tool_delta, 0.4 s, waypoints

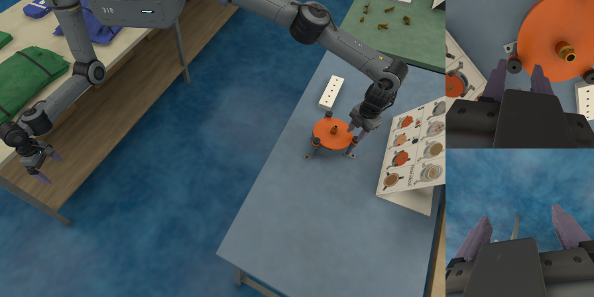R -705 922 518, 9 99 -10, 6 9 99, 94. L 461 890 626, -1 100 0, -49 0 87, 40. Base. Camera 1041, -4 84 54, 100 5 0

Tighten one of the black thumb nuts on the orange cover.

R500500500 L495497505500500490500 B500500500
